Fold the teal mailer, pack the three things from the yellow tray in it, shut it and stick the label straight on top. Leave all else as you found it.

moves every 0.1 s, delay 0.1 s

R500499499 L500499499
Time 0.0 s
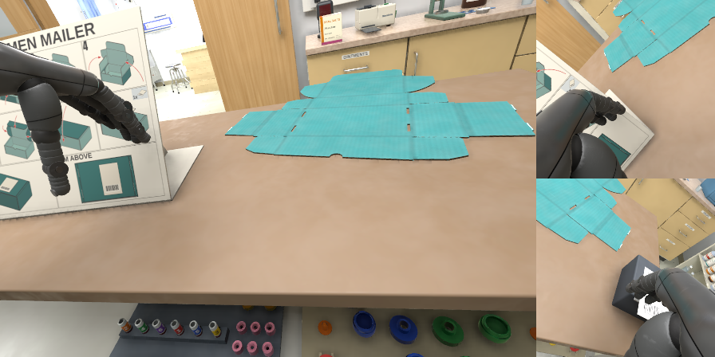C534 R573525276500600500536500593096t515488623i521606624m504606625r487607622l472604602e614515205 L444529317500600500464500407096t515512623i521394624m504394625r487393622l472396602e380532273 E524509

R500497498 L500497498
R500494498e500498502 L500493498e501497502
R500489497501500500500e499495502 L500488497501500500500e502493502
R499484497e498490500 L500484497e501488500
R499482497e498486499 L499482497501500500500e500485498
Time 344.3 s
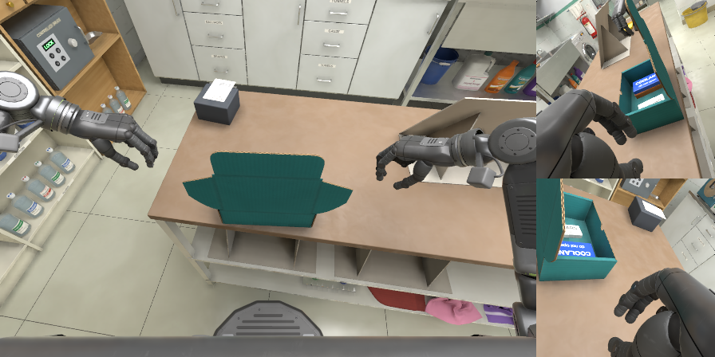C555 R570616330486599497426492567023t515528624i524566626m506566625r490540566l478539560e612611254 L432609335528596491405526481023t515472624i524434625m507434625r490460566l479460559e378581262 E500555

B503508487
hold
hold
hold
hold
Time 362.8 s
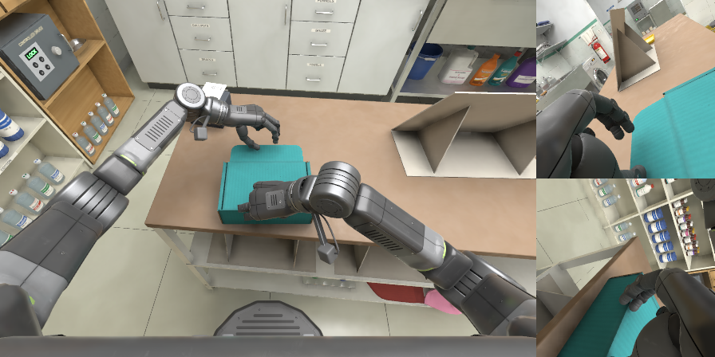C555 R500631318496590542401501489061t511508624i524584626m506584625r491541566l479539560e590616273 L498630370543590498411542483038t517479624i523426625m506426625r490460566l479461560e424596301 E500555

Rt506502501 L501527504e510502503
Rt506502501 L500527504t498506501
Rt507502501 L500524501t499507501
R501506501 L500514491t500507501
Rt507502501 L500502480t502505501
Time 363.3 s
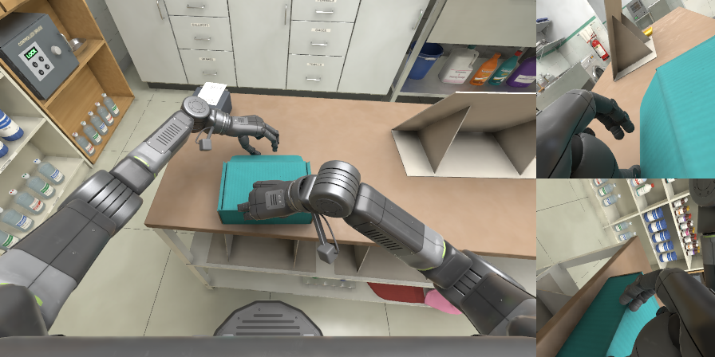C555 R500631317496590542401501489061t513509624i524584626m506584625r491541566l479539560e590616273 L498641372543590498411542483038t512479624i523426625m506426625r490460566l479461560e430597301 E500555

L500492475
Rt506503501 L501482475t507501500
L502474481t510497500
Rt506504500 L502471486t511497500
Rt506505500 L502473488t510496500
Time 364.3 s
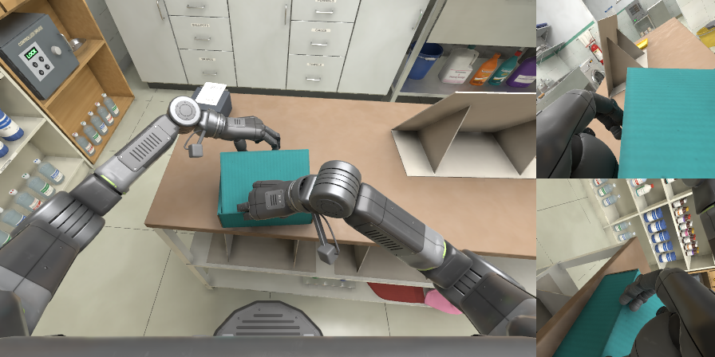C555 R500630317496590543401501489062t515508624i524584626m506584625r491541566l479539560e590616274 L498627355543590498411542484041t516482625i523426625m506426625r490460566l479461560e413600292 E500555

Rt506507501 L501512499495502499500
L501514503496502499500t503497500
Rt506507501 L501510502t502498499
Lt501499499
Rt506507500 L501501498500499500500t499500500
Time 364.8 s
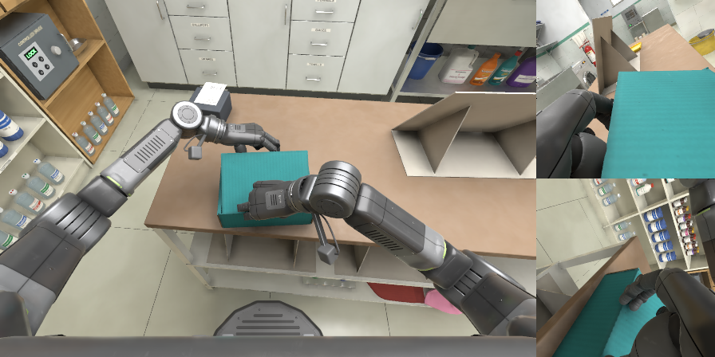C555 R500630317496590543401501489061t515508625i524584626m506585625r491541566l479539560e590616273 L498632354544589490411542484037t519478625i523426625m506426625r490460566l479461560e416601293 E500555

hold
Lt499501500
R501500503500498501500t505508500 Lt499501500
R502485504503496502500 Lt499502500
R501473515506495503500 Lt499502500
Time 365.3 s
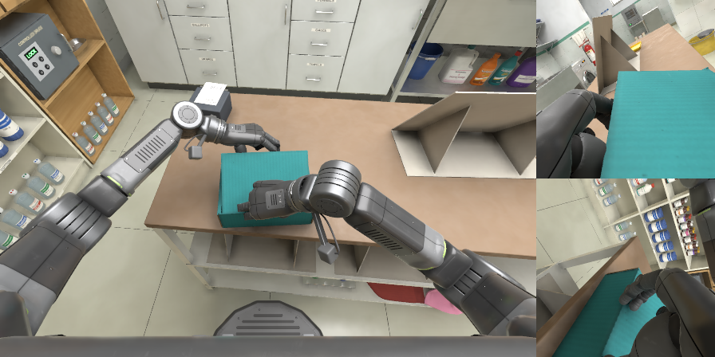C555 R500630317496590543401501488060t517510624i524584626m506585625r491541566l479539560e590615274 L498632354544589490411542484037t517478624i523426625m506426625r490460566l479461560e416601293 E500555

R499469530506497502500t498498500 Lt498502500
R499478539504499501500t496495500
R498493537t496494500
R499503527498500500500t497496500 L500500499499501499500t498502500
R499505515495500499500 L500500500496502499500
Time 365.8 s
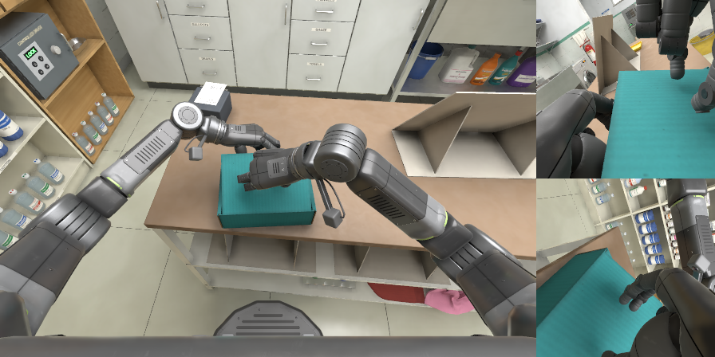C555 R500620332492587549401500484058t516511624i524584626m506584625r491541566l479539560e589609283 L499632354544589490411542483038t516479624i523426625m506426625r490460566l479461560e416601292 E500555

R500503507494500499500 L501499501493504499500t498503500
L501499501492504498500t498502501i501500500
Rt497499500 L501499500493503498500t498502501
Rt496499500
Li502499500
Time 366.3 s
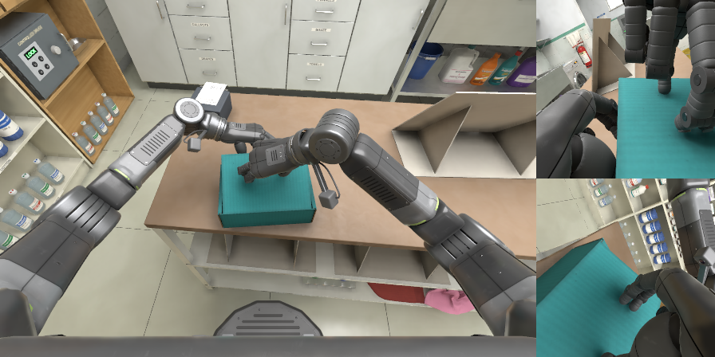C555 R499621336493590543401500484059t517510624i524584626m506584625r491541566l479539560e587608287 L498632354545586478411542483040t515481625i523427625m506426625r490460566l479461560e420600295 E500555

Rt496499500 L500500499500501500500t498500500i502499501
Rt496499500 Lt498499500
Lt498499499
L501498499i502499500
R501502500499500500500 L501490500e497494503
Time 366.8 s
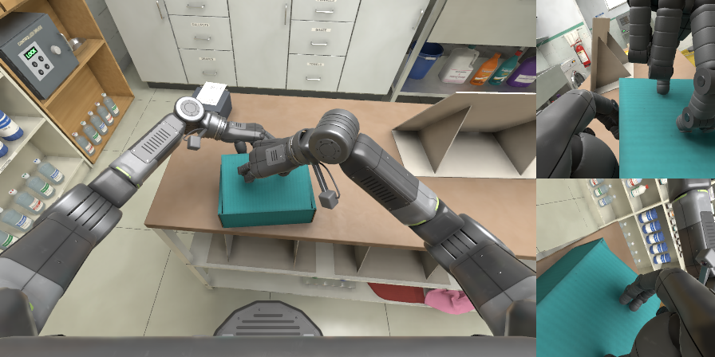C555 R499621336493590543401500484060t515509625i524584626m506584625r491541566l479539560e587608286 L498632354545586477411542483039t516481625i524427626m506426625r490460566l479461560e420599296 E500555

R501503501498500500500 L500479503501500499500i501498500
R500504502498500500500 L497470510503497500500t498500500i501498500
R500504503498500500500 L495465517506494501500
R500506504495500499500 L495459521508493501500t501500500i500499500
R500508507491499499500t499499499 L497457522509494501500t502500500i499501500
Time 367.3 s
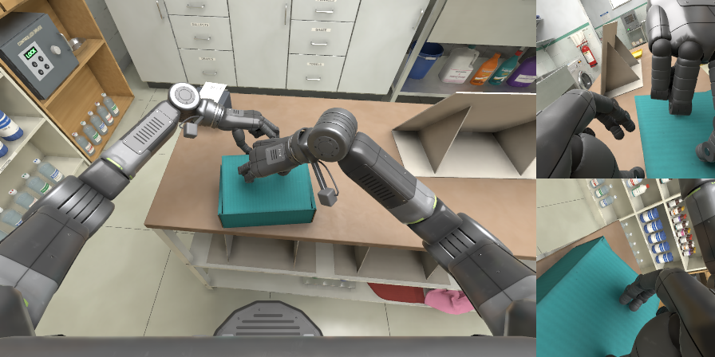C555 R499623337494591540401500485060t514509625i524584626m506584625r491541566l479539560e586607287 L497622358545588482411542481040t513481624i525425626m506426625r490460566l479461560e418595298 E500555

R500510509489499499500e488499508 L499472514506497501500
R500509509490500499500t500500499 L500488505
R499505504494500499500
Rt501501501
Rt502500501
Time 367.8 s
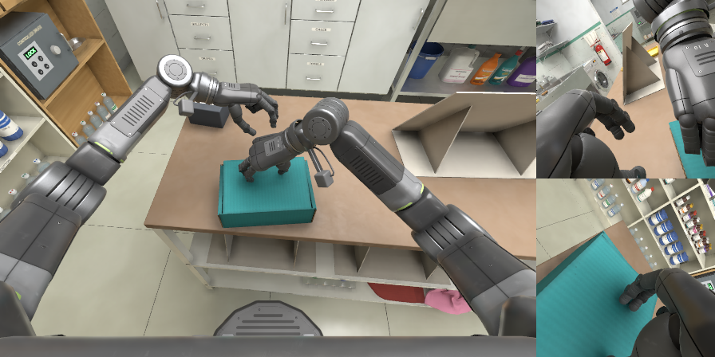C555 R499627340496597526401500484060t513509623i524584625m506584625r491541566l479539560e581606290 L497610365545589492412542480039t515481624i524426626m506426625r490460566l479461560e416590300 E500555

hold
Rt501500500
R500502500499500500500
R500505502496500499500
R500508503495500499500
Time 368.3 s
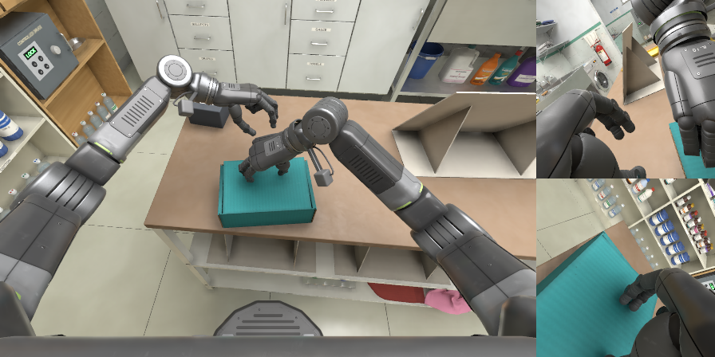C555 R499628340496597524401499484060t515509624i523584626m506584625r491541566l479539560e581606290 L497610365545589492412542480039t515481624i524426626m506426625r490460566l479461560e416590300 E500555

R500508504495500499500
R500507503496500499500
hold
hold
hold
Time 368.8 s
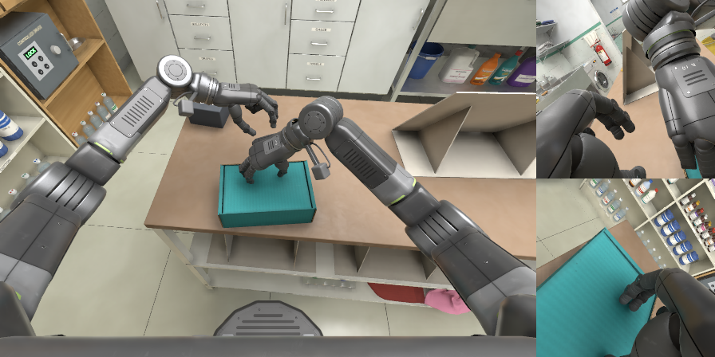C555 R499631342497598517401499484060t515509624i524584625m506584625r491541566l479539560e579606292 L497610365545589492412542480039t515481624i524426626m506426625r490460566l479461560e416590300 E500555

R503493499498503501500t500503500i500499500m500499500 L482500490499491504500
R505486499496505502500t501510500i500495500m500495499r500500499l500500499 L464500479497482508500t500499500e449498472
R505481498496506503500t501521497i499490499m500490498r500500497l500500497 L454500473496478509500e440492465
R504481497496505504500t501524496i499488499m500488498l501500497 L455499472496478508500
R506483498496505504500t499497500i500498500m500499501r499500501l500500501 L456500473496478509500
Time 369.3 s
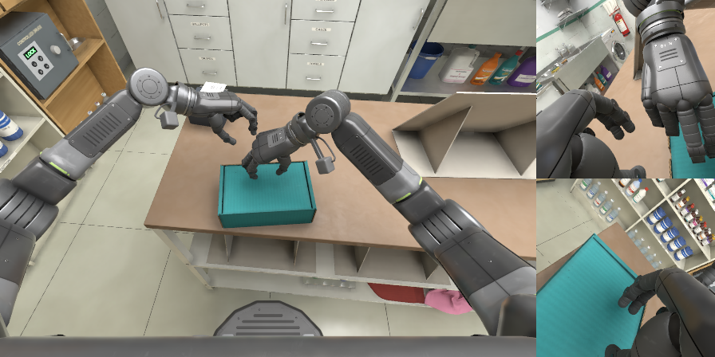C555 R501626341494599513401496490038t516524623i523577625m506577624r491540564l479539558e580605292 L482611357536593499416532457039t515480624i524426626m506426625r490460566l479461560e400589291 E500555

R508484499496506504500t499490502i501500500m500501501 L457500474496478509500i500501500
R513488497498507503500m500502501r500500502 L459500475496479509500
R519493494500508503500t500499501i500498501m500498501r500500501 L458500475496479509500
R523496492502509503500t500504500i500499500m500499500 L457500474496478509500
R522497491502509503500t501514498i499494500m500494499r500500498l500500498 L458499475496478509500
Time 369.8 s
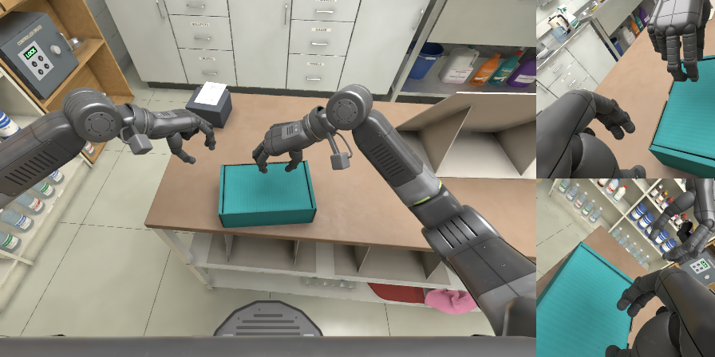C555 R507620340489599510401489503040t515520624i524574626m506575625r490540566l479539559e585605289 L459612344520598504435516426038t515480624i524427626m506426625r490460566l479461560e379580272 E500555

R522497492502509504500t500503500i500496500m500495500r500500501l501500500 L458500475496478509500t500499500m500501500
R522497493502509504500t500504500i500497500m500497500r500500499 L458501476496478509500
R522497493502509503500t501513497i499492498m500492498r500500498l500501499 L457501476496478509500
R522496492501509503500t500502500i500495500m500496500r500500501l500500501 L460500477496480509500
R522496492501509503500t500499501m500497501 L475499485497487506500
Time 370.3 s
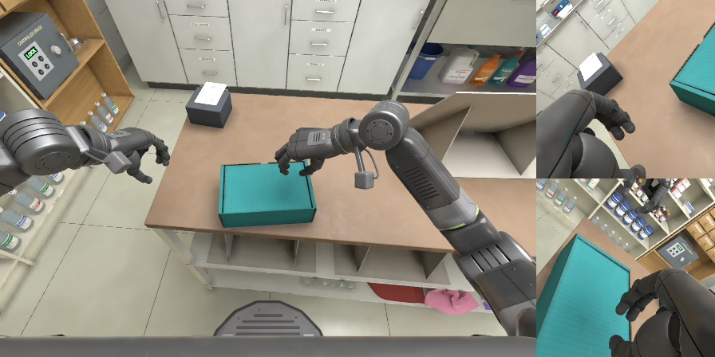C555 R518618337485598516403483519018t516533623i523566624m506567624r490540564l479540558e597608279 L435612332504600502468503405037t515479624i524427626m506427625r490460566l479461560e368568256 E500555

R522497492502509503500t500497501i501502501m500501501r500500501 L491499494
R522498493502509503500t501512497i500495499m500494498r500500498l500500498
R522497493501509503500t500502500i500495500m500495500r499500500l500500499
R522497493501508503500t499500501r500500501l500500501
R522497493502509503500t499497502i500497500m500497501l500500501
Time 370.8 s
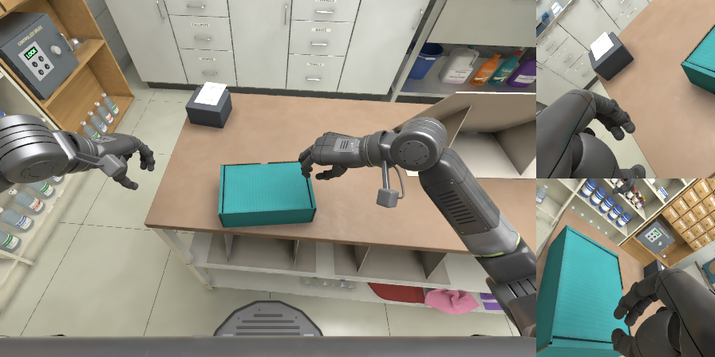C555 R529617333483596521409477534011t516536623i524561625m506562625r490540565l479539559e606608267 L431612329500600500475500403037t515479624i524427626m506427625r490460566l479461560e366564252 E500555

R522497493502509503500t500501501i500496500m500496500
R522497493502509503500t500503500i500496500m500495500e513498473
R522497493501509503500t500504500i500496500m500495500e511498473
R520497493501508503500t500504500i500495500m500495500e511497474
R513498496501505502500t500504500i500495500m500495500
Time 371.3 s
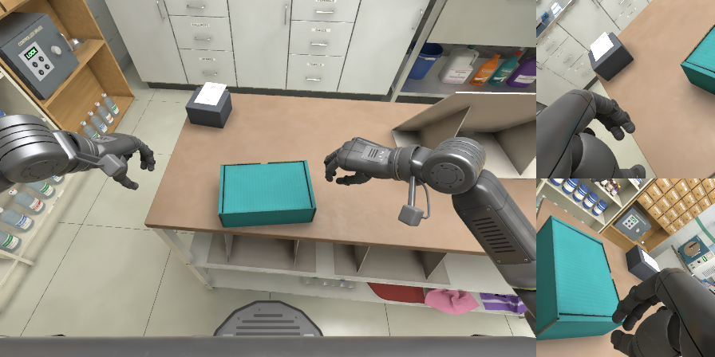C555 R540615330481595527417470547004t515537624i524556625m506555625r490540566l478539560e614607254 L431613329500600500475500403037t515479624i524427626m506427625r490460566l479461560e366565252 E500555

Rt500504500i500495500m500496500
Rt500504500
Rt500505499i499497499m500497499r500500499
R500500500t501516494i498492497m499492496r500500497l501500498
Rt502519492i497490496m499490495
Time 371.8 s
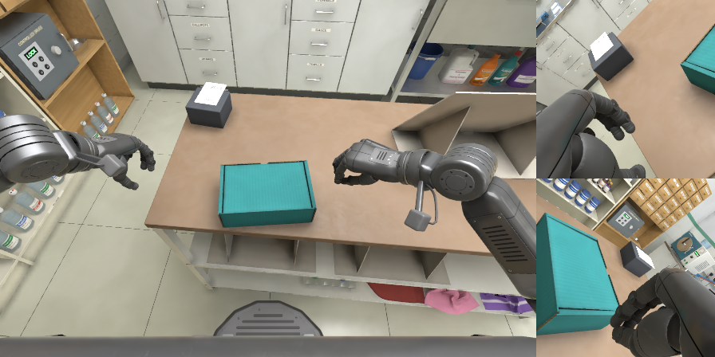C555 R542615329481594528419469549000t515541624i523551625m506551625r490540566l478539559e616606249 L431613329500600500475500403037t515479624i524427626m506427625r490460566l479461560e366564252 E500555

Rt501510496i499495498m500495497r500500497l501501497
Rt500502499i500498499m500499499r500500497 L501500501
Ri500499500m499500500r500500497l500500498
Rt500502499r500500497l500500498
Rr500501498l500501498
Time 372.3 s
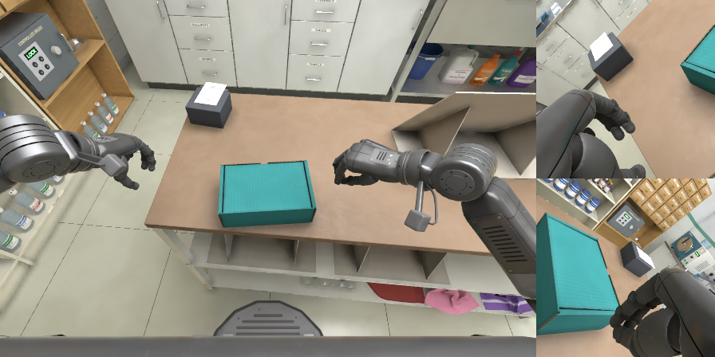C555 R542615329481594528419469549000t515542624i524551626m506550625r490540561l479540556e616606249 L431613329500600500475500403037t515479624i524427626m506427625r490460566l479461560e367565252 E500555

Rl500501499
Rt500504499i499498499m501498499r500501500
Lt500501500i500498500
Rl500500501 Lt499508502i498490502m500508496
Lt500519501i496479501m499521480
Lt500526499i495476499m500527461
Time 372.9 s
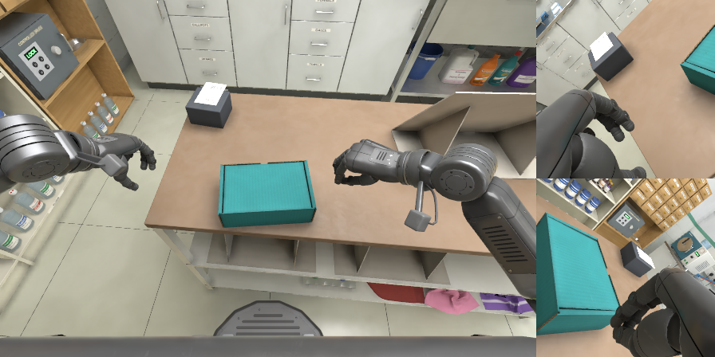C555 R542615329481594528419469549000t515542624i523551625m507550625r490541560l478541555e616606249 L431613329500600500475500403043t515484626i523420627m506433622r490460566l479461560e367565252 E500555

Lt500525497i494478496m501519457
Li495487497
Rt500503499m499499500 Lm500501489
Lm500500497
hold
B500501496
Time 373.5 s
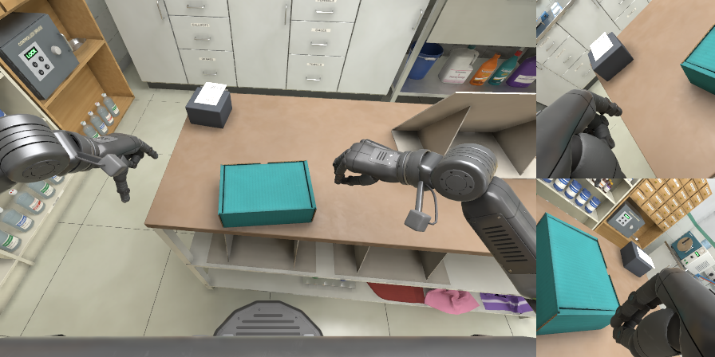C555 R542615329481594528419469549000t515542624i523551625m506550625r490541560l478541555e616606249 L431613329500600500475500403072t515513623i515394624m506457575r490460566l479461560e367565252 E500555

Rt501503499 B500505483
Rt500504499m500498499 B500510466
B499515450
B499518440
B500519435
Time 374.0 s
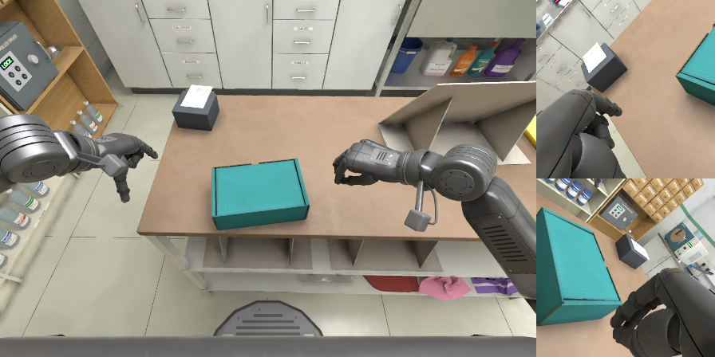C555 R542615329481594528419469549000t515542624i523551625m506550625r490541560l478541555e615606249 L430613329500600500475500403072t515513623i515394624m506457575r490460566l479461560e366565252 E500555

B500519436
B500517443
B500513454
B500508471
B500504487
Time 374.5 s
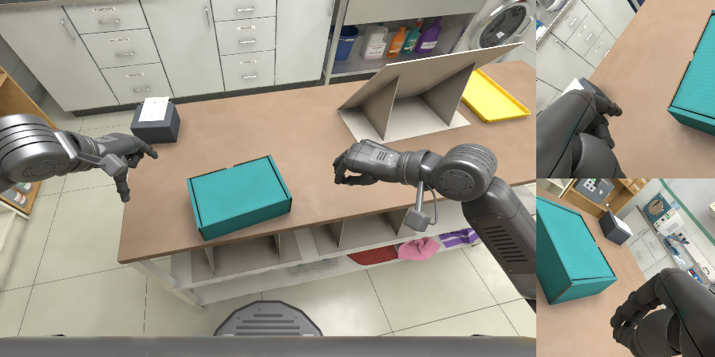C555 R542615329481594528419469549000t515542624i523551625m506550625r490541560l478541555e616606249 L431613329500600500475500403072t515513623i515394624m506457575r490460566l479461560e367565252 E500555

B499503488
B497507475
B495512457
B494516443
B494518436
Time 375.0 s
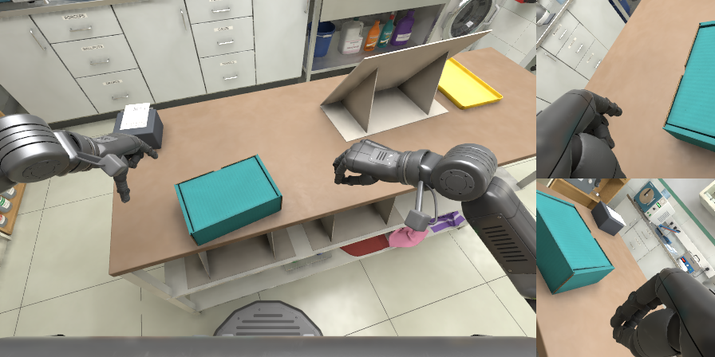C555 R541616329481594528419469549000t515542624i523551625m506550625r490541560l478541555e614606249 L430613329500600500475500403072t515513623i515394624m506457575r490460566l479461560e365565252 E500555

B494518435
B494516440
B495513452
B496509467
B498504483
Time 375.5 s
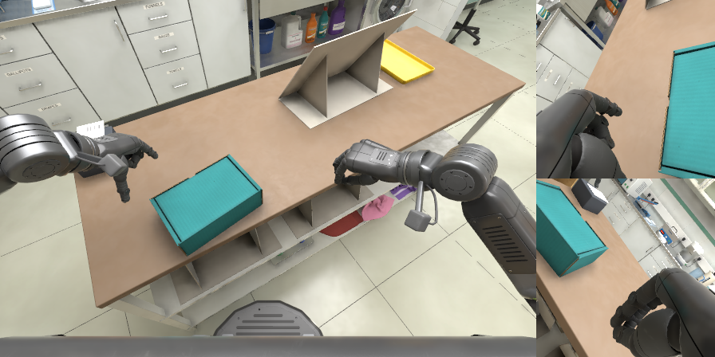C555 R542615329481594528419469549000t515542624i523551625m506550625r490541560l478541555e616606250 L431613330500600500475500403072t515513623i515394624m506457575r490460566l479461560e367565252 E500555

B498502489
L502499501 B496505479
B493509461
B490512446
B488514437
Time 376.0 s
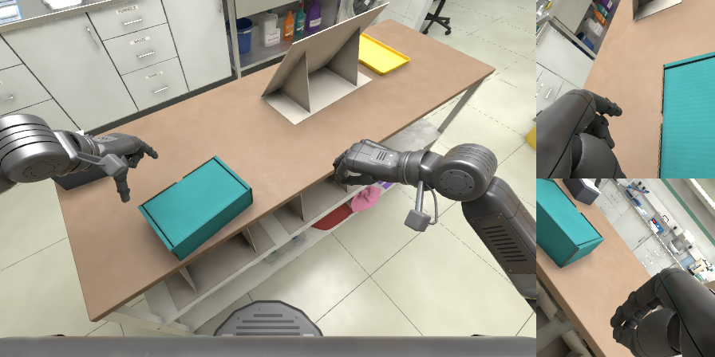C555 R542616329481594528419469549000t515542624i523551625m506550625r490541560l478541555e615606249 L430613329500600500475500403072t515513623i515394624m506457575r490460566l479461560e365565251 E500555

B488516434
B489515438
B490512447
B493509460
B496505478
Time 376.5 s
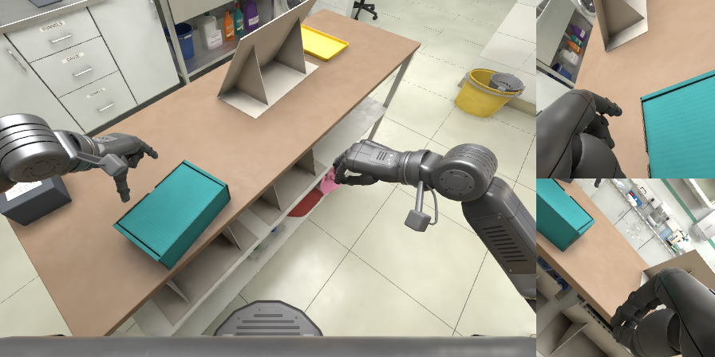C555 R542615329481594528419469549000t515542624i523551625m506550625r490541560l478541555e616606250 L431613330500600500475500403072t515513623i515394624m506457575r490460566l479461560e367565253 E500555

hold
hold
hold
hold
hold
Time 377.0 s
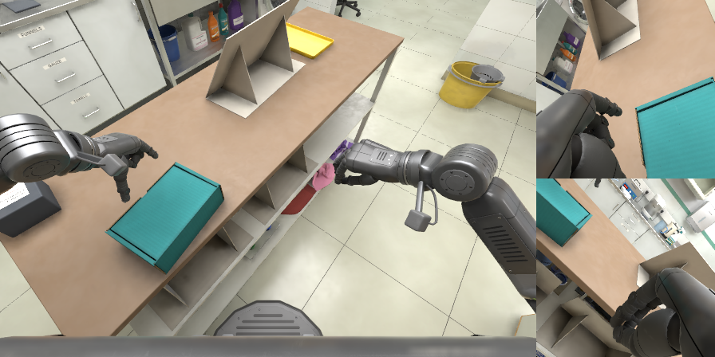C555 R542615329481594528419469549000t515542624i523551625m506550625r490541560l478541555e615606249 L431613329500600500475500403072t515513623i515394624m506457575r490460566l479461560e366565252 E500555

hold
L480501514498495500500t501497501i500503501
L461502528496489499500t501489503i500511503m500500498r500500498l500500498
L451502535495486498500t500496501i499504501m500500499r500501500l500501500
L452503533495486499500t500496500i500503500l500500501
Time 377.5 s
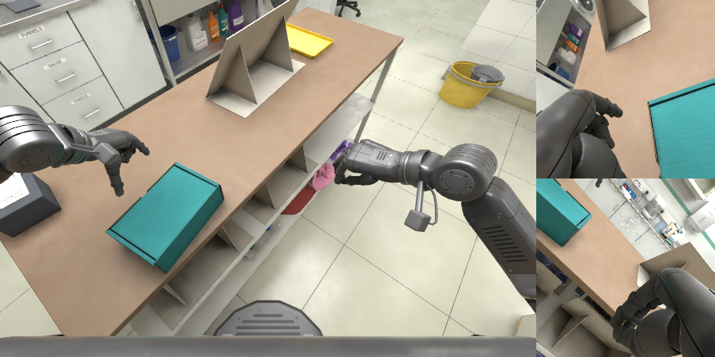C555 R542615329481594528419469549000t515542624i523551625m506550625r490541560l478541555e615606250 L423613335500600497482498402067t515509624i515398625m506457574r490460566l479461559e366565253 E500555

L451503530496487499500t500496501i500504501r500500501l500500501
L450503527496487499500t500499500i500502500m500500501
L448503523496486499500t500496501i500504501
L448502519495486499500t500487501i500513501m500500498r500500498l500500498
L448502515495486500500t500498499i500502499m500499500r499500500l501500500
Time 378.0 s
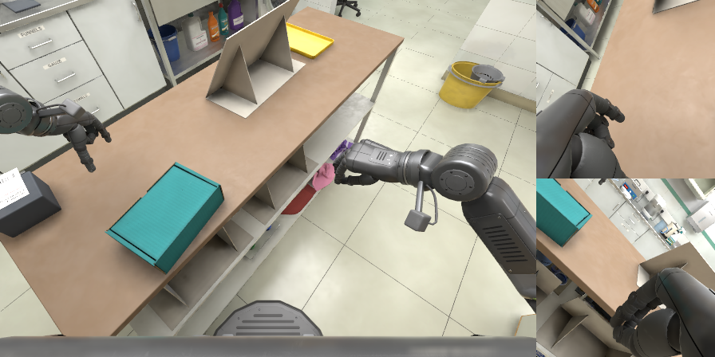C555 R542615329481594528419469549000t515542624i523551625m506550625r490541560l478541555e616606249 L397615349505599489507489401058t515503625i515404626m506457574r490460566l479461560e368567257 E500555

L447502511495486500500t500501499i500499499m500500501l500500501
L449502506496486500500t500502499i500497499r500500501l500500501
L449502502496486499500t500497500i500504500m500501500
L450502497496486499500t500485500i501516500m500500497r500499498l500500498
L451502493495486500500t500498499i500502497m500499500r500499500l501500500
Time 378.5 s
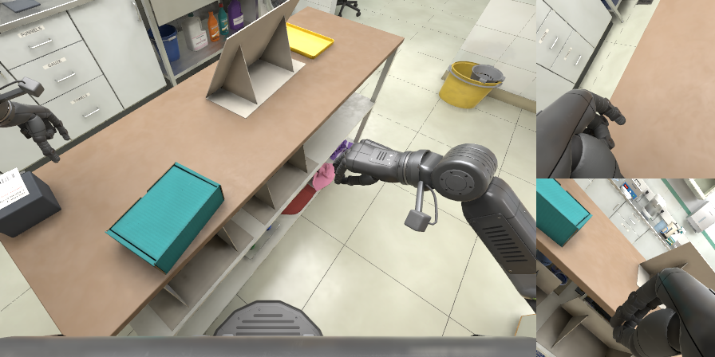C555 R542615329481594528419469549000t515542624i523551625m506550625r490541560l478541555e616606249 L369617354511598483531480407050t515498625i515409626m506457575r490460566l479461560e370568261 E500555

L453501489495486500500t500500496i500500492m500500501
L455501487495485499500t499501492i499497492r500500501l500500501
L456501483495486499500i500502492e500494503
L457501480495486500500t500497493i500504493
L458501478495486500500t500494493i500504497
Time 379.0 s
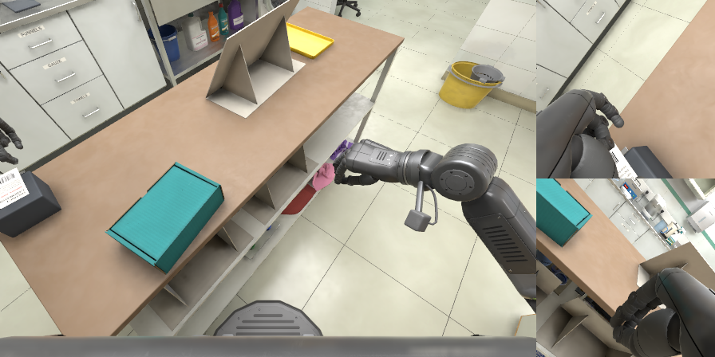C555 R542615329481594528419469549000t515542624i523551625m506550625r490541560l478541555e616606249 L345618348519596477552471420040t515491618i515416617m506457575r490459566l479461560e371567264 E500555

L462501479495487500500t501490497i501508499m500500498r500500498l501500498
L476500486497492500500t500499497i500500498m500499500r500501500l501500500
Lt500498500i500502499m500500499
Lt501492499i501508498m500500497r500500498l500499498
Lt500501500i500500499m500500501r500499500l500499500
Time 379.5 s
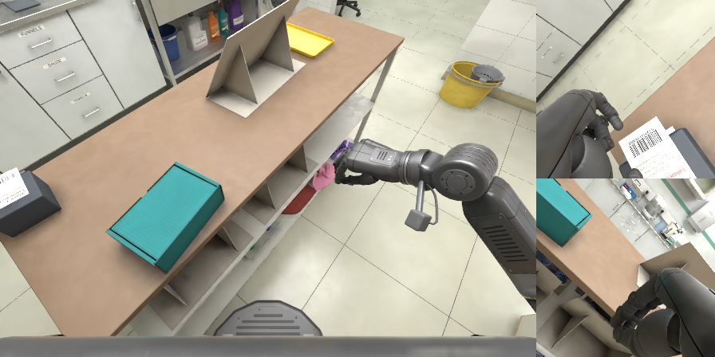C555 R542615329481594528419469549000t515542624i523551625m506550625r490541560l478541555e616606249 L330619340524594475565466432031t515485612i516422612m506456574r490460566l479461559e371565266 E500555

Lt500497499i500503498m500500499r500499499l500500499
L500506500t499504499i499495500m500500502r500500501l500501501
L498520502500499500500t500504497i499495499r500500501
L499530503t500505498i499494500l500500501
L500532503r500500501
